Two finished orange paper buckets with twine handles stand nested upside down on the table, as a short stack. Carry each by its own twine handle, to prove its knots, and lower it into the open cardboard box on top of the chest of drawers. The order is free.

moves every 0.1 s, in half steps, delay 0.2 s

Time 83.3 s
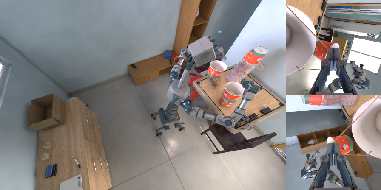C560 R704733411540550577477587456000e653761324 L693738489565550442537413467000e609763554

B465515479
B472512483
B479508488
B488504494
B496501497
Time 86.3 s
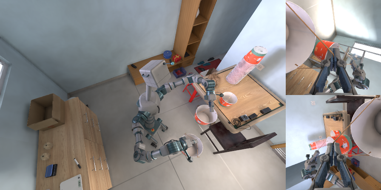C560 R554733272585550517451587491000e458761261 L608738330495550414497413450000e607763442

B458461416
B457460415
B457459413
B456459411
B456459412
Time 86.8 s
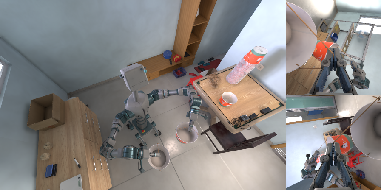C560 R481733257586550489451587507000e387761277 L551738294468550420482413453000e586763402

B456459412
B456459412
B456459412
B456459412
B456460412
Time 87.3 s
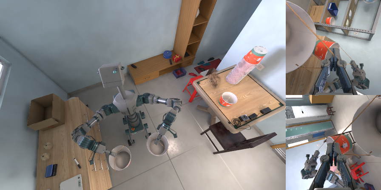C560 R405733266578550462456587522000e323761315 L483738279443550435467413462000e552763368

B457460413
B458460414
B458460415
B458461417
B459461418
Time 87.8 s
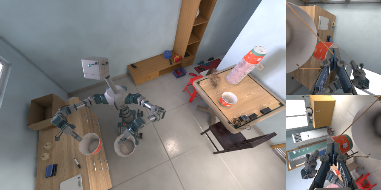C560 R338733298561550439465587535000e276761372 L416738286425550456457414474000e509763349

B460462419
B461463421
B462465424
B463465426
B465466428
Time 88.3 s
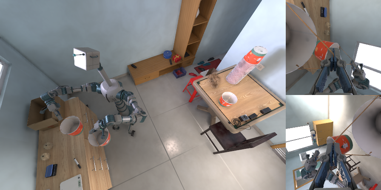C560 R288733346541550423477587544000e250761435 L359738311416550480451414488000e466763344

B466468431
B467469434
B469470437
B471471439
B472472442
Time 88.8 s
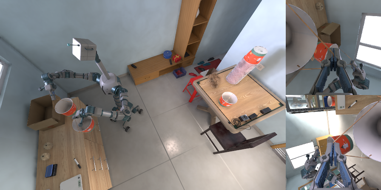C560 R261733391522550416487587548000e244761492 L322738341413550499450413499000e430763349

B474474446
B476476449
B477478453
B479479457
B482481461
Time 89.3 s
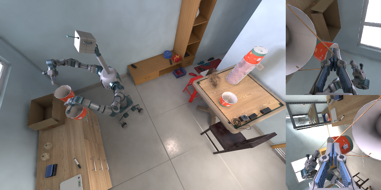C560 R246733435505550413497587550000e249761537 L295738373415550517451413509000e403763360

B484483465
B485485469
B487487473
B489488477
B491491482
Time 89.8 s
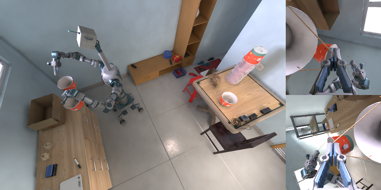C560 R241733465493550414504587550000e257761565 L282738398418550528453413516000e387763370

B493493486
B496495490
B498497494
B501500497
B509503498
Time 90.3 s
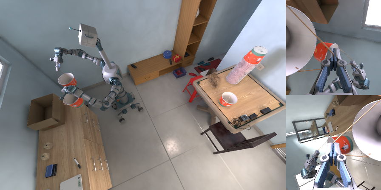C560 R240733475490550414506587549000e261761575 L278738406419550531453413518000e382763374

B521507496
B533512493
B543516491
B552518489
B558519487
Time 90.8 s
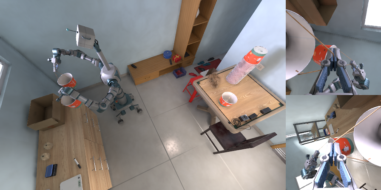C560 R228733465488550414507587549000e254761567 L265738395420550533454413519000e370764363

B561520487
B561520487
B558519487
B552518488
B544515491
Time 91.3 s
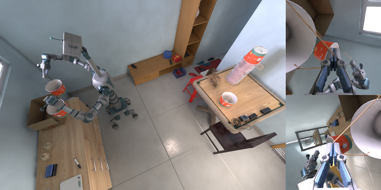C560 R207733448484550415509587549000e235761548 L240739377422550537455413521000e341763339

B534511493
B523508495
hold
hold
hold
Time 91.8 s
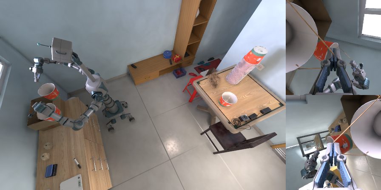C560 R194733439482550415511586549000e225761539 L226739366423550539455413522000e326763327

hold
hold
hold
hold
hold
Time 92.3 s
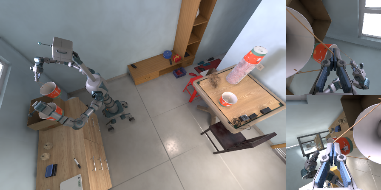C560 R194733440482550415511587549000e225761539 L226739368422550538455413522000e327763327

hold
hold
hold
hold
hold
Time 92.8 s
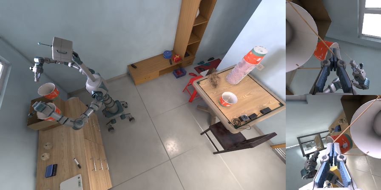C560 R195733440482550415510587549000e225761539 L227738368422550538455413522000e327763327

hold
hold
hold
hold
hold
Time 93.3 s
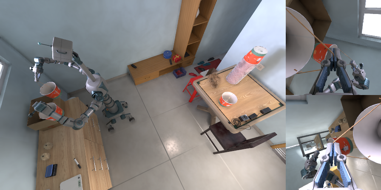C560 R195733440482550415510587549000e225761539 L227738368422550538455413522000e327763327

hold
hold
hold
hold
hold
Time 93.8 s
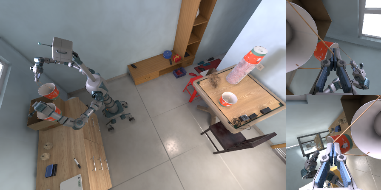C560 R195733440482550415510587549000e225761539 L227738368422550538455413522000e327763327

hold
hold
hold
hold
hold
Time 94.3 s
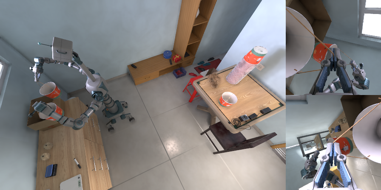C560 R195733440482550415510587549000e225761539 L227738368422550538455413522000e327763327

hold
hold
hold
hold
hold
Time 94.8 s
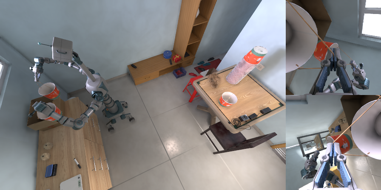C560 R195733440482550415510587549000e225761539 L227738368422550538455413522000e327763327

hold
hold
hold
hold
hold
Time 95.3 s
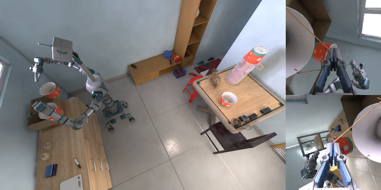C560 R195733440482550415510587549000e225761539 L227738368422550538455413522000e327763327

hold
hold
hold
hold
hold
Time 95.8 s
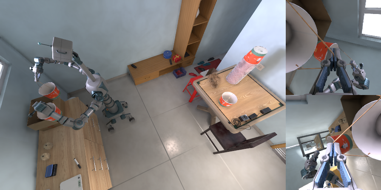C560 R195733440482550415510587549000e225761539 L227738368422550538455413522000e327763327

hold
hold
hold
hold
hold
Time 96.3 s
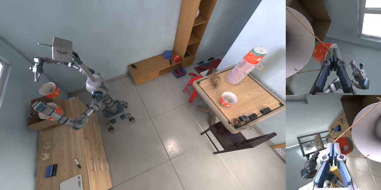C560 R195733440482550415510587549000e225761539 L227738368422550538455413522000e327763327

hold
hold
hold
hold
hold
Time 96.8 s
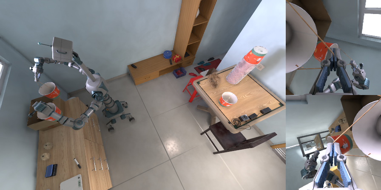C560 R195733440482550415510587549000e225761539 L227738368422550538455413522000e327763327

hold
hold
hold
hold
hold
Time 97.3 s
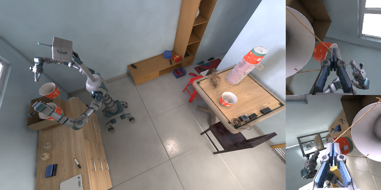C560 R195733440482550415510587549000e225761539 L227738368422550538455413522000e327763327

hold
hold
hold
hold
hold
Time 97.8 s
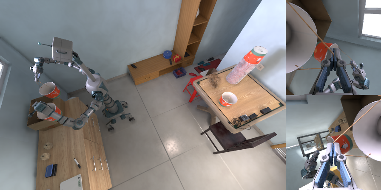C560 R195733440482550415510587549000e225761539 L227738368422550538455413522000e327763327

hold
hold
hold
hold
hold
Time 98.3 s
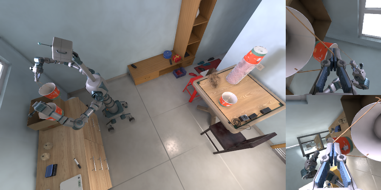C560 R195733440482550415510587549000e225761539 L227738368422550538455413522000e327763327

hold
hold
hold
hold
hold
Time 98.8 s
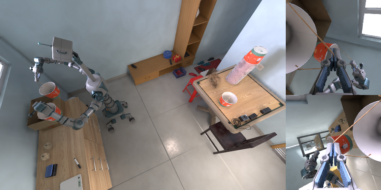C560 R195733440482550415510587549000e225761539 L227738368422550538455413522000e327763327

hold
hold
hold
hold
hold
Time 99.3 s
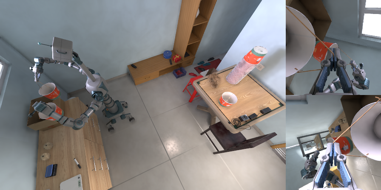C560 R195733440482550415510587549000e225761539 L227738368422550538455413522000e327763327

hold
hold
hold
hold
hold
